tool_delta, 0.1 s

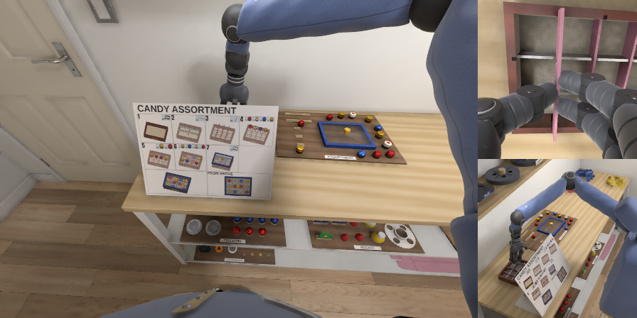R -30 483 646, -10 100 2, -99 -10 4, 0, tips 0 -10 176, 15 9 178, -15 9 178. Base. Camera 553, 0 75 67, 100 0 0

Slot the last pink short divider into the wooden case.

R500500501t500517492i500485493m500486494 B500500500
